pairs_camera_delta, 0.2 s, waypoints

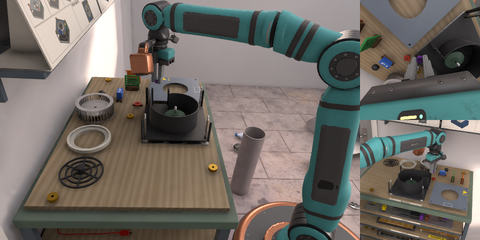R -84 -150 970, -7 82 56, 88 31 -35, 16. Camera 560, 7 -83 -56

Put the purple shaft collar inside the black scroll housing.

position x=+42 y=+33 z=-46 rotation rx=-0.3 ry=+0.1 rz=-0.2 grip=-5
